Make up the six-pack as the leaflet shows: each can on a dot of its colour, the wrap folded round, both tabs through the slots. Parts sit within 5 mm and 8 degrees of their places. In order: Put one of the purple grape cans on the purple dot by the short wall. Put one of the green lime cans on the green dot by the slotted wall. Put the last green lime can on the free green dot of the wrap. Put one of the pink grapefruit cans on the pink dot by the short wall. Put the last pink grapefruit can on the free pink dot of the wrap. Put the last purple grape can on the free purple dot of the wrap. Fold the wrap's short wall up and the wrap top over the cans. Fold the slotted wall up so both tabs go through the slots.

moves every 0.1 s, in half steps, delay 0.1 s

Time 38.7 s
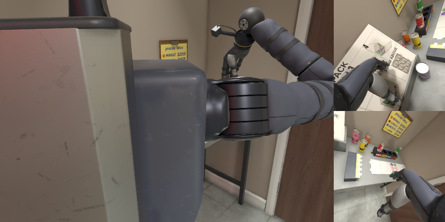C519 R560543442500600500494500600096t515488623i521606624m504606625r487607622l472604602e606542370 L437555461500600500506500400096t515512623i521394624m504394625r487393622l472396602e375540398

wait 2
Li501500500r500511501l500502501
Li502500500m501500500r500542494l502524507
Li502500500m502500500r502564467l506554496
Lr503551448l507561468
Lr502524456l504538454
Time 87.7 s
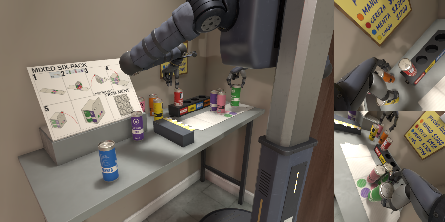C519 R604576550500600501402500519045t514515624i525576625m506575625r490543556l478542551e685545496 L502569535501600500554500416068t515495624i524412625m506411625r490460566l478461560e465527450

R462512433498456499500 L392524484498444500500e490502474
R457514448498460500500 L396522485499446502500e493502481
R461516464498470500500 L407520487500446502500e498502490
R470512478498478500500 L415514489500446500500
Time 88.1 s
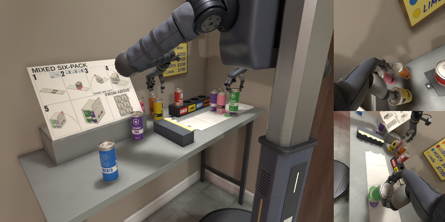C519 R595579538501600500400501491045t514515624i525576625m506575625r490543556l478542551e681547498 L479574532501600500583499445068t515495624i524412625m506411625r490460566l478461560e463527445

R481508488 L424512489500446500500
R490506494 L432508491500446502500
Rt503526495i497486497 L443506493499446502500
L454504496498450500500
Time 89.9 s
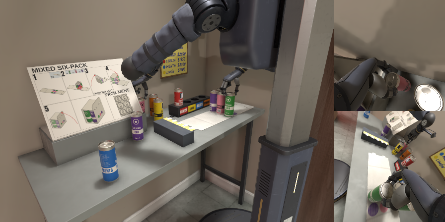C519 R591584538501600499401500486045t515515624i523576625m506575625r490543556l478542551e677550500 L460584530500600500600500499048t515485625i524423625m506421626r490460566l478461560e468532450

R498502500 Lt501492498m500506498r500500498l501500498
Lt501489498i500506499m500507498r500500497l501500497
L500502500t501488499i500507499m500508499r500500497
Rt502527494i499485497 Lt501486499i500507499m500508499l500499498
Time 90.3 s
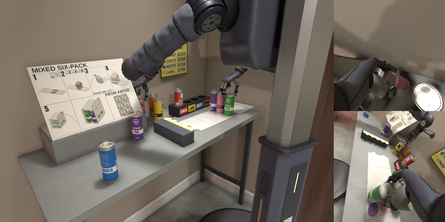C519 R590585538500600500401500486045t515515624i523576625m506575625r490543556l478542551e676550500 L460586529500600500600500499047t515485624i524424625m506423625r490460563l479461557e468532450

R500502500t501521496i499489498m500492498 L500498500t501485498r500499498
Rt500507499i499496499m500497499 L500486500500504498500t501483498i499507499m500508498l500499498
Rt500499500i499501500m500501500 L500470500500508500500
Rt500498500i499502500m500502500 L502444500500514500500t501481497i499509498m500510497r500499498
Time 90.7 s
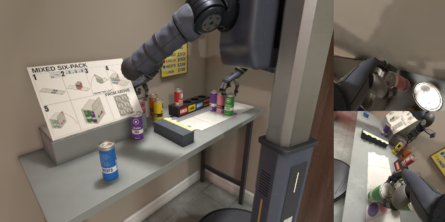C519 R590585538500600499401500486048t515513624i524576625m506575625r490543556l478542551e676550500 L460583529500600500600500496047t515485624i524424625m506423626r490459561l479460555e467531449

R502500500t500497500i500504500m500504500 L510426498500520500500
R502488500t500497500i500505500m500505500 L522402497500530500500t501479496i499510498m500511497l500500499
R502476500t501491500i500510500m500512500r500500503l501498503 L536388498500538500500e471456488
R502464501t500494500m500510500r500499504l500499503 L552386504500546500500t501477495i499511498m499512497r499500499e475454498
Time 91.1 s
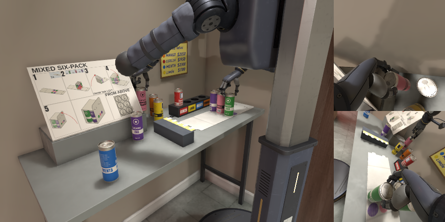C519 R590583538500600499401500486059t515508624i523583625m506582625r490543556l478542551e677549500 L465564529500600500597500475046t515485624i524425625m507423625r490458560l479460554e462524447

R505458503r500498507l500499504 L567394513500552500500t502476495l500499499e484460510
R513460511502506500500r500499504l500499502 L581408522500556500500t502475495i499512498m499513497r500499498e493470522
R521470520502516500500r500501504l501497504 L593428528500558500500t502474494m500514496l500499499e501478533
R534484529504524499500t500501500r500500502l501498503 L603452527500558498500t502473494i498513498e509488537
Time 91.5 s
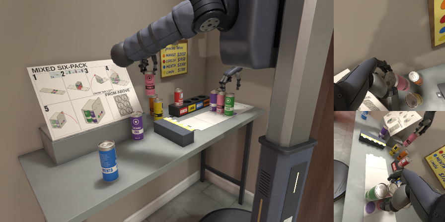C519 R593575541501600500400501491069t515504624i523588625m506588625r490541563l478539556e679547502 L481544533500600500579500439046t515484624i524425625m506423625r490458558l478459553e460517451

R546496537504530499500r500500502l501499503 L606472524500558498500t502472493i498514497l500500499e513496536
R557514542506534499500 L607486520500558500500t502471493m500515496r499500499e516502535
R564530547506538499500r500499501 L607494518500558500500l500500499e518504533
R568544546505540497500r500499501l500501501e523500449 L605498517500558498500r500499499e518504533
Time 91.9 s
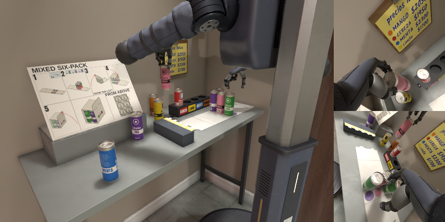C519 R604577550502600504401501516068t515505624i523588625m506588625r490541565l479538558e685545496 L504541538499600499546500411046t515484624i524425625m506423625r490458557l478459552e463517459

R567554542505540497500 L602498515500558498500t502472494r500499499
R564560538506540499500r500500501 L600496515502558500500t502473494i499513498m500514496l501500499
R564562538508540498500 L598490516502558500500t502474494
R560560537507542496500 L598486516500558498500t502475495i498512498m500513497
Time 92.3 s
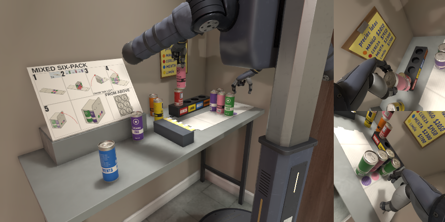C519 R619589559505600506411501545068t515505624i523588625m506588625r490540566l479539559e688546485 L525540541499600500504500400046t515484625i524425625m507423625r490457556l478459551e468518467

R556558536505542497500 L599482518500560498500t502476495
R547550534505540497500 L599480520500560500500i498511498m499512497
R538542530505536497500 L599482520500558500500t501477495
R526532525506530499500 L602490521500558498500
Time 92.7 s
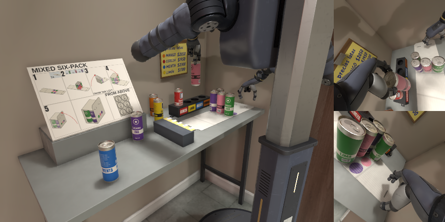C519 R629600566509599508427501569068t515505624i523588625m506588625r490540566l479539559e683551479 L547537545499600499461499408046t515484624i524425625m506423626r490457556l478459551e477516478

R516524517506522499500 L602496521501558498500
R511514510503512497500 L602504523502558500500e559490552
R505508505 L604512523500558500500t501476495i499512498m500513496
R502504501500500500500 L608524524500556500500
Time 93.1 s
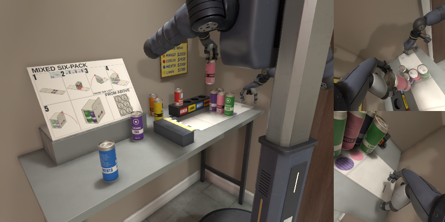C519 R632604569511599509435500576068t515505624i523588625m506588625r490540566l479539559e680554477 L569538550499600499426499433046t515484624i524425625m506423626r490457556l478459551e491514490

L608534524501556498500
L606550522501556498500e588492541
L597564520500554500500e581470538
L574580516502548500500e571470533
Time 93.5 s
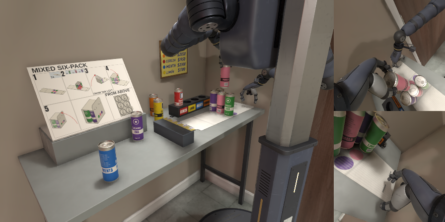C519 R632604569511599509435500576068t515505624i523588625m506588625r490540566l479539559e680554477 L592548555499600499405499469046t515484624i524425626m506423626r490457556l478459551e510512499

L548592513502542500500e564490518
L520604508502538500500e559520505
L502604501500534498500e552538494
L491588498500524498500
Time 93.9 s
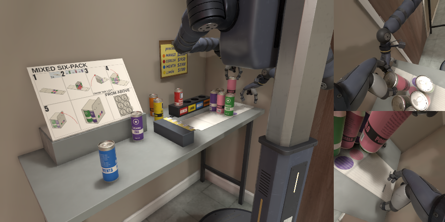C519 R632604569511599509435500576068t515505624i523588625m506588625r490540566l479539559e680554477 L598570557500600499400500497046t515484624i524425626m506423626r490457556l478459551e523514501

L487564497502514500500
L489540498
L493520497
L498506499
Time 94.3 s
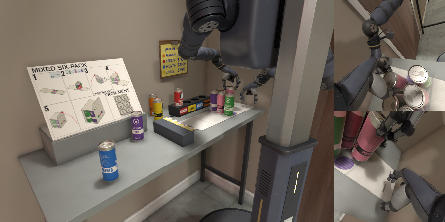C519 R632604569511599509435500576068t515505624i523588625m506588625r490540566l479539559e680554477 L597580557500600500400500503046t515484624i524425626m506423626r490457556l478459551e526519499

hold
L500498500
hold
L500498498
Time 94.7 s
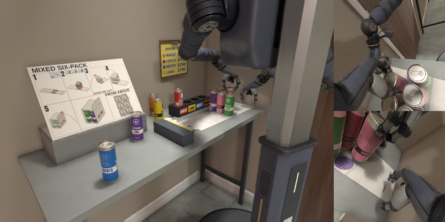C519 R632604569511599509435500576068t515505624i523588625m506588625r490540566l479539559e680554477 L596580557500600500400500503046t515484624i524425626m506423626r490457556l478459551e526519499

L491506498
L481514496
L479518499
L485516499
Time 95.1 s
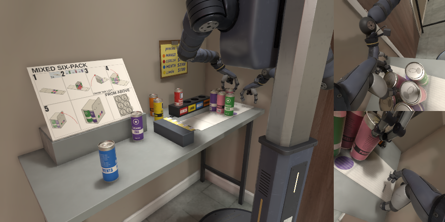C519 R632604569511599509435500576068t515505624i523588625m506588625r490540566l479539559e680554477 L594583557500600500400500503046t515484624i524425626m506423626r490457556l478459551e524521498

L492512500
L496506499
hold
L498500500
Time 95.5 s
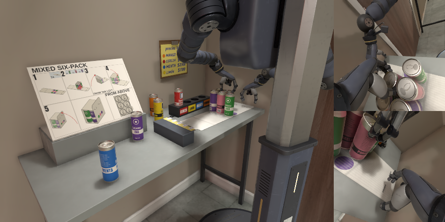C519 R632604569511599509435500576068t515505624i523588625m506588625r490540566l479539559e680554477 L593585557500600500400500503046t515484624i524425625m506423626r490457556l478459551e524522498

L498500500
hold
Lt501482497i499509499m500509498
Lt500494499i500503499m500503499
Lt500501500i500499500m500499500
L498498500t500502500i500498500m500498500
L498496500t500503500i500497500m500497500
L500482500t500504500i500496500m500496500
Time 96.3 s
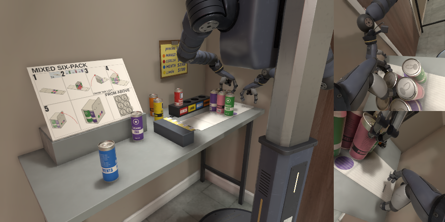C519 R632604569511599509435500576068t515505624i523588625m506588625r490540566l479539559e680554477 L592585557500600500400500503050t515487624i524423626m506421626r490457556l478459551e523522498

L498468499t500509500i500488500m500490500r500502503l500500503
L488458491t500507500m500492500r500501503l500501503
L470454478i499494500r500502506l501502506e442482499
L442460462500498500500t500501500r500501503l500501504e408486485
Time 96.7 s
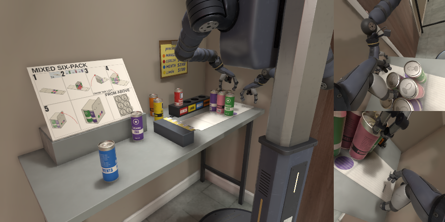C519 R632604569510599509435500576068t515505624i523588625m506588625r490540566l479539559e680554477 L591578555500600500400500503068t515495624i524411626m506412626r490458559l478459554e516519498

L419472445500496500500i500501500l500500503e388494469
L402484435498496500500r500500502l500500502e382502452
L397490430498494500500e385502439
L395498428498494499500r500500502e391502429
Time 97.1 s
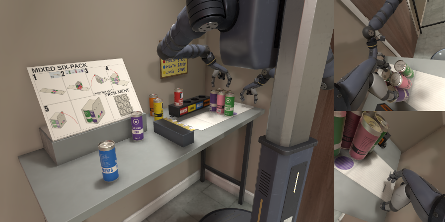C519 R632604569511599509435500576068t515505624i523588625m506588625r490540566l479539559e680554477 L573572544499600501400499500069t515495624i524412626m506412626r490459563l478460558e491518489

L397502428498494499500r500500502l501500501e397500421
L397504428498496500500r500500502e406498415
L395506430498496500500e415494411
L395508430498494500500r500501501l500501501e421490401
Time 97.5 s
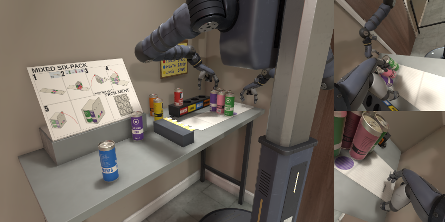C519 R632604569511599509435500576068t515505624i523588625m506588625r490540566l479539559e680554477 L551572529500600501400500496069t515495624i524412626m506412626r490459565l479460559e471517471

L395508430498492500500e431488399
L397508428500494500500e441484397
L397510428498494500500e448480393
L397508430498492500500e456474393
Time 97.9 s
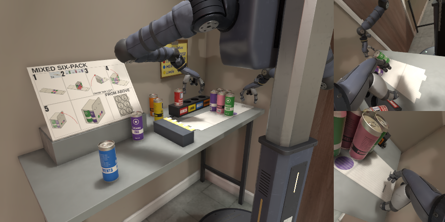C519 R632604569511599509435500576068t515505624i523588625m506588625r490540566l479539559e680554477 L528574513500600501400500491069t515495624i524412626m506412626r490460566l479461560e457514448

L397508430498490500500e464470391
L397508430500488500500e472464391
L397506430500486500500
L397504430498484500500
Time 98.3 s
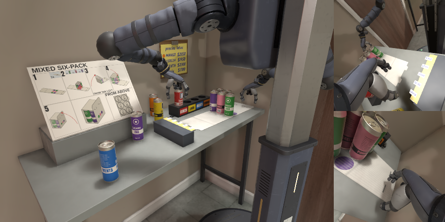C519 R632604569511599509435500576068t515505624i523588625m506588625r490540566l479539559e680554477 L506575498500600501401500483069t515495624i524412626m506412626r490460566l479461560e451506424

L397502430498482500500
L397500428498478500500
L397498430500476500500
L404496432500478500500
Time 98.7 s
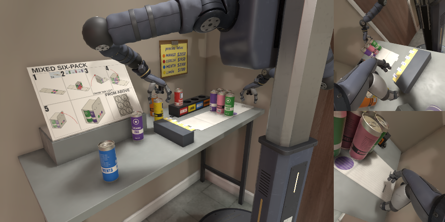C519 R632604569511599509435500576068t515505624i523588625m506588625r490540566l479539559e680554477 L484576483500600500405500468069t515495624i524412626m506412626r490460566l479461560e452496404

L412498439498482500500
L429500451498486500500
L446504463500490500500
L468508479
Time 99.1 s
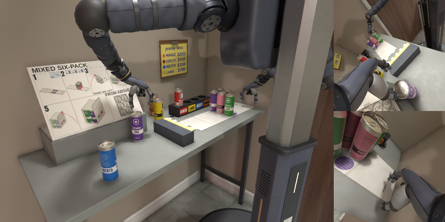C519 R632604569511599509435500576068t515505624i523588625m506588625r490540566l479539559e680554477 L467575471500600500410500457069t515495624i524412626m506412626r490460566l479461560e454489395

L486508491
L495504497
hold
hold
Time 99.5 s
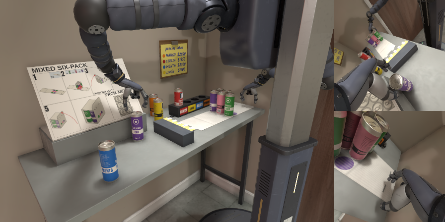C519 R632604569511599509435500576068t515505624i523588625m506588625r490540566l479539559e680554477 L463577469500600500410500456069t515495624i524412626m506412626r490460566l479461560e454489395

L500518500t500496500i500503500m500504500
L500534500t500488500i500511500m500512500
L500542500i500511500m500512500
L500538500t500489500i500511500m500512500
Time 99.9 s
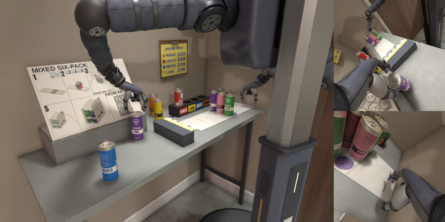C519 R632604569511599509435500576068t515505624i523588625m506588625r490540566l479539559e680554477 L463582469500600500410500456050t515486625i524421626m506421626r490460566l479461560e453492397

L500524500t500497500m500502500
R500500500 L502512500t501490499i499505499m500505498r500500499l500499499
L500506498t502477495i498510498m500510496r500500497l501500497
Lt504466491i498515497m500515495
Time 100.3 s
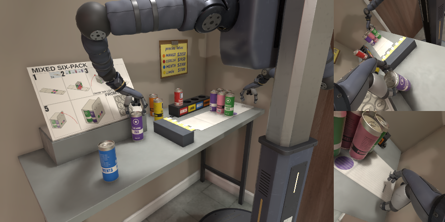C519 R632604569511599509435500576068t515505624i523588625m506588625r490540566l479539559e680554477 L463586469500600500410500456047t514485624i524423625m506424625r490460565l479461559e453493398

Lt503468492r500500497l501499497
Lt503467491i499518496m500517495r500500497l501499497
L502500500
L502490500t503468491r500500497l500500498
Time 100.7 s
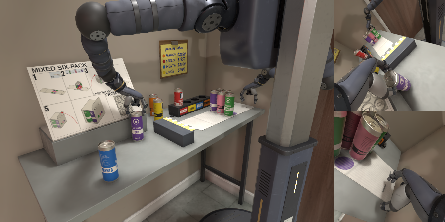C519 R632604569511599509435500576068t515505624i523588625m506588625r490540566l479539559e680554477 L463586469500600500410500456045t514484624i525423625m506424625r490460561l479460555e453493398

L506474501t503470492i498516497m500516496r500499497l500500498
L518454508500498500500t503471493i498515497m500515496l500500498
L536442514t503473494m500514497r500499498l500499498
L561434525500494500500t503474495i498514498m500513497r500499498
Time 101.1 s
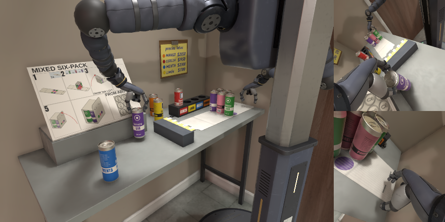C519 R632604569511599509435500576068t515505624i523588625m506588625r490540566l479539559e680554477 L467578470500600500411500455046t515484624i525423625m506424625r490459558l479460553e454490395

L584434534500490500500t503476495i498513498l500499499
L597440539500490500500t502477495i498512498m500512497r499499499l500499499
L604444541500490500500m500511497r499499499
L609450542500490500500t502478496
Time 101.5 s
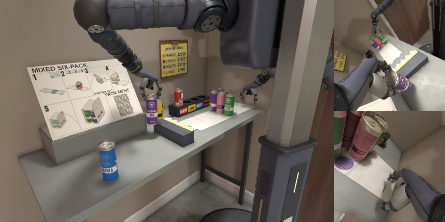C519 R632604569511599509435500576068t515505624i523588625m506588625r490540566l479539559e680554477 L487565478499600500414499449046t515485624i524423625m506424626r490458556l478459551e454489396

L611456544500488500500t502476495r500498499
L611460546500488498500e485534559
L611462546500488498500e485536577
L611464546500488498500t502475495i498513498m499512497e489542595
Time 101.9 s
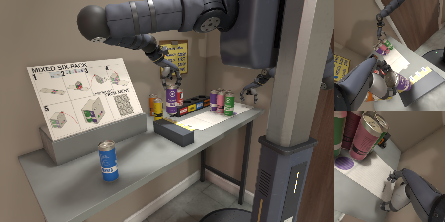C519 R632604569511599509435500576068t515505624i523588625m506588625r490540566l479539559e680554477 L510556487499600500418499442046t516485624i524423625m506424626r490457556l478458551e451496408

L613468545500486498500e496548612
L614468547500486500500
L612468550500486500500
L612470550501486498500
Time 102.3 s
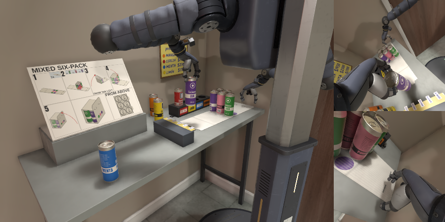C519 R632604569511599509435500576068t515505624i523588625m506588625r490540566l479539559e680554477 L534550497499600499424499435046t516485624i524423626m505424626r490457556l478458551e452507436

L612474550501486498500
L614476549500486500500
L615478551500484500500
L613480554500484500500
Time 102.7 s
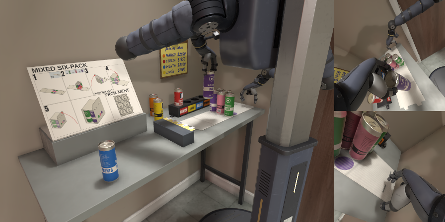C519 R632604569511599509435500576068t515505624i523588625m506588625r490540566l479539559e680554477 L558545509499600499431499427046t516485624i524423626m505424626r490457556l478458551e467514467

L613484554500484500500
L613486554502484500500t501475495
L612490556501482498500e614496584
L610496558501480498500e615496570
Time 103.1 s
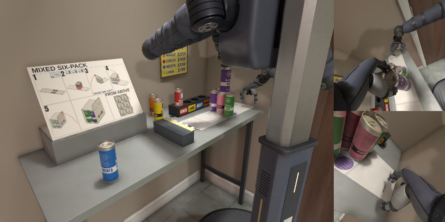C519 R632604569511599509435500576068t515505624i523588625m506588625r490540566l479539559e680554477 L583543521500600499441499419046t515485624i524423626m505424626r490457556l478458551e491515490

L609502561502480500500e617490559
L603514562500478500500e605466553
L591524563500476500500e595448545
L567540558502474500500e578472527
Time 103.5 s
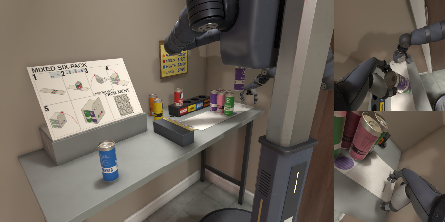C519 R632604569511599509435500576068t515505624i523588625m506588625r490540566l479539559e680554477 L604546534499600499455498411046t515485624i524423626m505424626r490457556l478458551e514509501

L543556552501474498500
L514576544501474498500e539546491
L493592539502476500500
L478600530502478500500e508568473
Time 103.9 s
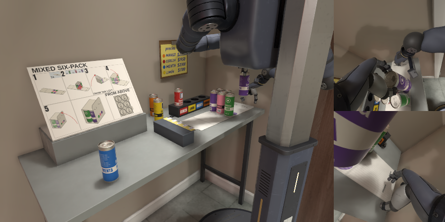C519 R632604569511599509435500576068t515505624i523588625m506588625r490540566l479539559e680554477 L610561544500600499473499404046t515485624i524423626m505424626r490457556l478458551e524515501

L474596519500482498500e500572467
L479578507t500475495e497556472
L486554501e499540478
L494532499e500528484
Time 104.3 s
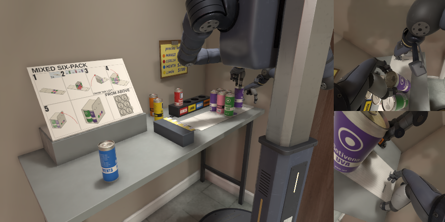C519 R632604569511599509435500576068t515505624i523588625m506588625r490540566l479539559e680554477 L606578547500600499481499402046t514485624i524423626m505424626r490457556l478458551e524527495

L496520501e502514491
L500508500
hold
hold
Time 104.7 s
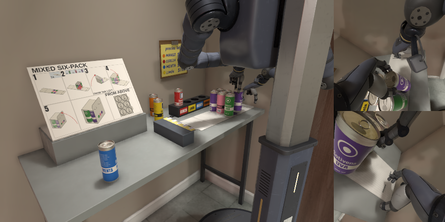C519 R632604569511599509435500576068t515505624i523588625m506588625r490540566l479539559e680554477 L605580547500600499481499402046t514485624i524424626m505424626r490457556l478458551e524529494

hold
hold
L488506501
L478512503t503476495i499512498
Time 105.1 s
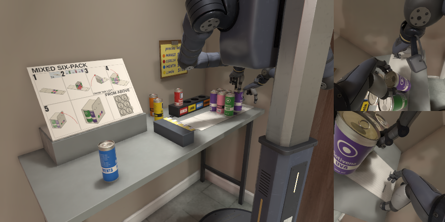C519 R632604569511599509435500576068t515505624i523588625m506588625r490540566l479539559e680554477 L605581547500600499481499402046t514485624i524424626m505424626r490457556l478458551e524529493

L478516501500498500500
L485516499
L492512500
L494508501e498512492
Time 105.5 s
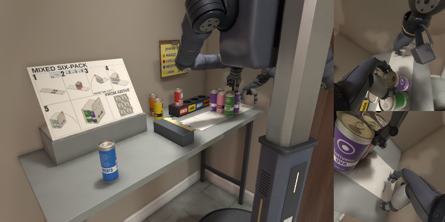C519 R632604569511599509435500576068t515505624i523588625m506588625r490540566l479539559e680554477 L601584547501600499482499402046t514485624i524424626m505424626r490457556l478458551e521531492

hold
hold
hold
hold
hold
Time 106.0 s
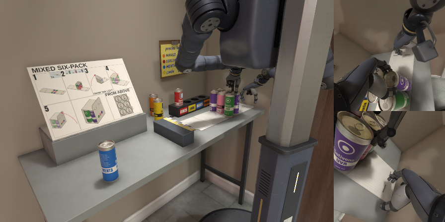C519 R632604569511599509435500576068t515505624i523588625m506588625r490540566l479539559e680554477 L601585547500600499482499402046t515485624i524424626m506424626r490457556l478458551e521532491

Rt500499500i500501500m500499500
Rt500496501i498506501m499489498
Rt500490500i495512500m499467481
Rt500486499i494515499m500460463
Rt500487498i494511498m501471457
Rm501487472
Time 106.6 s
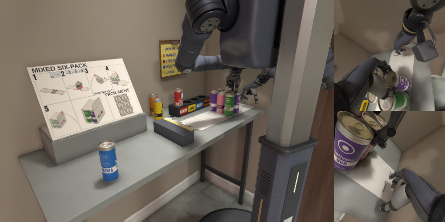C519 R632604569511599509435500576068t515493624i518602625m505550598r490540566l479539559e680554477 L601585547500600499482499402046t515485624i524424626m506424626r490457556l478458551e521532491

hold
Rm500499493
Rm500500495
Rt501509501i500496501 L498500499t501481497i499509499m500509498
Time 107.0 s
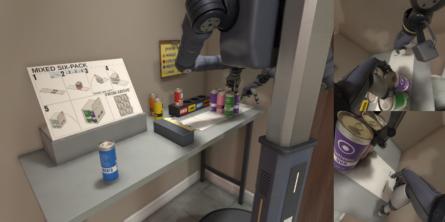C519 R632604569511599509435500576071t515488623i515604624m506544576r490540566l479539559e680554477 L601585547500600499482499402046t515485624i524424626m506424626r490457556l478458551e521532491

Rt501516501i500488501 Lt500494499i500503499m500503499
Rt500515499i499488501 Lt500501500i500499500m500499500
Ri500491499 L500498500t500502500i500498500m500498500
Rt500503497i500498499 L500496500t500503500i500497500m500497500
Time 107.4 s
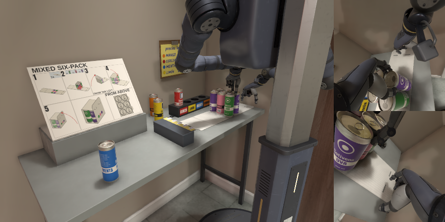C519 R632604569511599509435500576049t515503623i515591626m506544574r490540566l479539559e680554477 L601585547500600499482499402049t515487624i524422626m506423626r490457556l478458551e521532491

Rt500501499i500499498 L500486500t500504500i500496500m500496500
Rt500505500i500496501m500500499r500500499 L500474500t500510500i500490500m500487500r500502504l500501501
Rt499500500i500499498m501500500r500499500 L498462500m500487499r500501503l501502505
Rt500502502i500497500r500500499 L498456500t500505500m501490499r500502507l500501504
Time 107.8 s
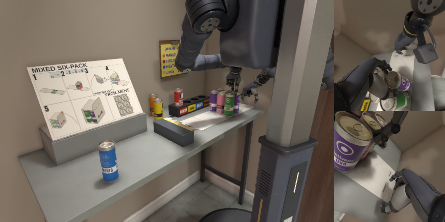C519 R632604569511599509435500576044t515507622i515588625m506544574r490540566l479539559e680554477 L601581547500600499482499402064t515493625i524415626m506414626r490458558l478459552e521531492

Rt500505502i500494500m500500498r500500498l500500498 L500460500t500500499i499499500m501499500r500501504l500501503
Rt500498500i500501499m499500500r500500501l500500501 L501470498t500498500m500503500r500500504l500500502
Rt498497498i500503498r500500501l500500501 L501482498t500499500m500503500r500500502
Rt498496498i500504498 L500494500r500500502l501500502
